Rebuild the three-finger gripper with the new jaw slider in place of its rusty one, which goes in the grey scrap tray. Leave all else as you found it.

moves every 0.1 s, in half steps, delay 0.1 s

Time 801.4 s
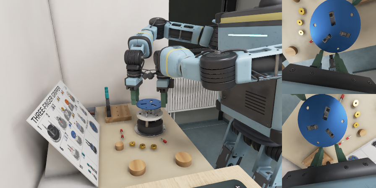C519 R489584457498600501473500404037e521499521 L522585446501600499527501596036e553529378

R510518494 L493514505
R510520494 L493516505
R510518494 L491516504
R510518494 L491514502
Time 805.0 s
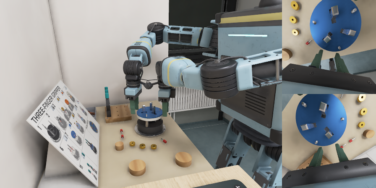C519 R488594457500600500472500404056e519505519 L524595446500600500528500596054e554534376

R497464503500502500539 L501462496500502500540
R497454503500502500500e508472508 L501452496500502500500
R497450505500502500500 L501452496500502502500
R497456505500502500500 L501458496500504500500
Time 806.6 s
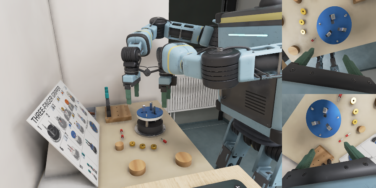C519 R487580458499600500472500404093e522498521 L524581444500600500530500595094e553526373

R499512452500466500460 L522482450
R500520430500448500460 L531476427
R498534411500430500472 L537468410500500502500
R496544399500418500500 L543464401
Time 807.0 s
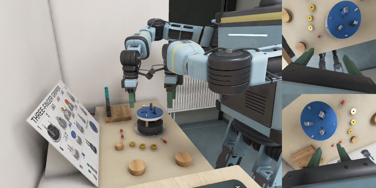C519 R486584446500600500501500400042e519500514 L530576432500600500530500595094e553526362

R498556401502414500500 L546462396
R500562412500418500500 L546462396
R500564428500430500500e495546423 L546462396
R498562444500442502500e501542434 L546462396
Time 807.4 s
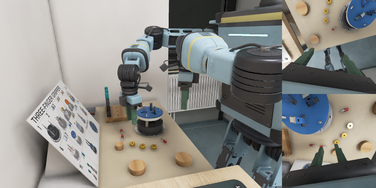C519 R486596426501600500559500419036e514510494 L540568410499600500530500595094e558523340

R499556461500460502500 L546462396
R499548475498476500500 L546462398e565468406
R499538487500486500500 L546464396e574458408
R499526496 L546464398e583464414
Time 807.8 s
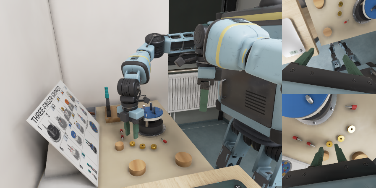C519 R486609418500600501579500439036e515520481 L551559385499600500530500595094e575516313

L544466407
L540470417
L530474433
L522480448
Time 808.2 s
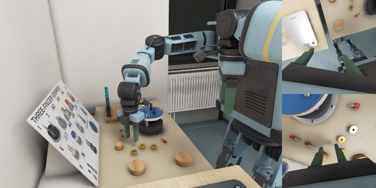C519 R486610418500600500579500439036e515521481 L560552367499600501530500595094e592512299

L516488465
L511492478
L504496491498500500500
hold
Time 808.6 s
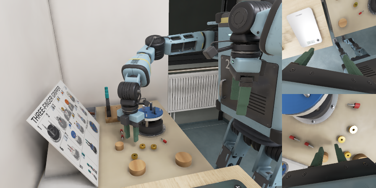C519 R486610418500600500579500439036e515521481 L562550362499600500530500595094e597512296

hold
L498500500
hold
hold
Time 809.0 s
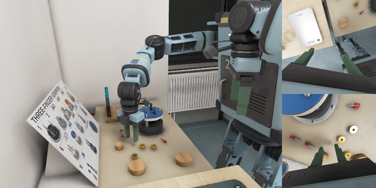C519 R486610418500600500579500439036e515521481 L562550362500600500530500595094e597512296

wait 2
R501492494
R504484484
R506474464
R509470445
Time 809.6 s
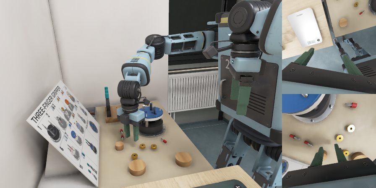C519 R486606414500600500579500439036e515519478 L562550362500600500530500595094e597512296

R509484432
R510504430
R510522447
R507526463
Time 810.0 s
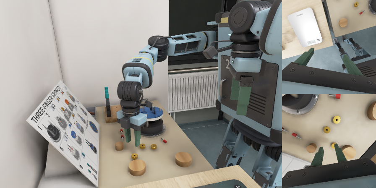C519 R489606401500600501579500439036e518522466 L562551362500600500530500595094e597512296

R503524476
R503516486
hold
hold
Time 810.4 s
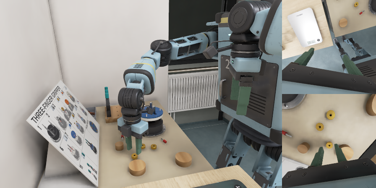C519 R489610397500600501579500439036e520525462 L562550362500600500530500595094e597512296

hold
R498500500
hold
hold
hold
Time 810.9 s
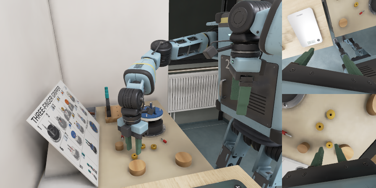C519 R489610397500600500579500439036e520526461 L562550362500600500530500595094e597512296

R500508500
R500516500
R500524500
R498526500
R500522500498500500500
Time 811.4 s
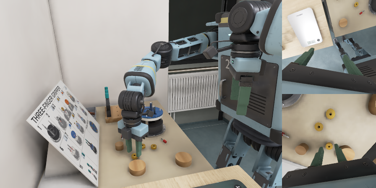C519 R489613397500600500579500439036e521528461 L562550362500600500530500595094e597512296

R500514498498498500481
hold
hold
hold
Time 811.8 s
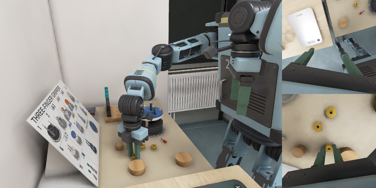C519 R489616397500600500580500439024e522530460 L562550362500600500530500595094e597512296

R500498500
R500486502
R499470506500492502500
R493456521500470502500
R487448540500446500500
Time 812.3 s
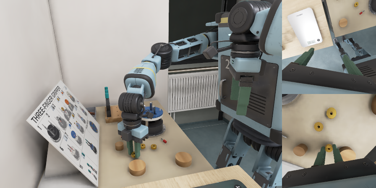C519 R489612398499600499583500444024e519526464 L562550362500600500530500595094e597512296

R481446557500424498500
R477450566500408498500
R478452571500402498500
R480454569502402500500e489464567
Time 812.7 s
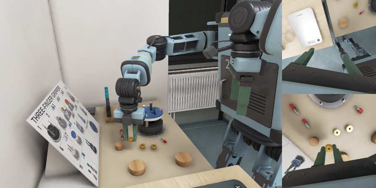C519 R485602409500600499600500491024e516520475 L562550362500600500530500595094e597512296

R484458572502402500500e493466568
R489462575500402498500e498474573
R495464577500402498500
R499468578500402500500
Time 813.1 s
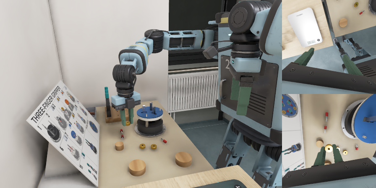C519 R482593424500600500579500561024e514513491 L562550362500600500530500595094e597512296

R506476581500402500500
R509478584502402500500
R512476583502402500500
R515478579500402498500e522486575
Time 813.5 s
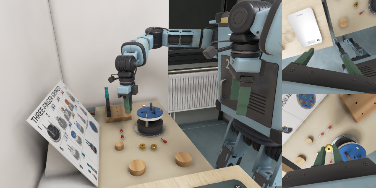C519 R483586444499600500509500600024e517509513 L562550362500600500530500595094e597512296

R522480573500402498500e523486569
R533484563500402498500e526490565
R546490543502410500500
R552496524502420500500
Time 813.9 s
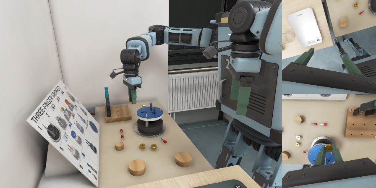C519 R489582459500600500441501581024e523507527 L562550362500600500530500595094e597512296

R547516511500440500500
R532534505500462498500
R516534502500482498500
R504524499500494500500
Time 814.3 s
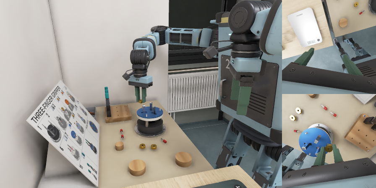C519 R497586461501600500414500552024e524510530 L562550362500600500530500595094e597512296

hold
R500504500
R500500500
hold
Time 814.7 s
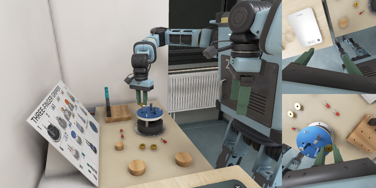C519 R497589461500600500414500551024e524510530 L562550362500600500530500595094e597512296

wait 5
R502502502500498500500
R502504502
R500506500
R500508500
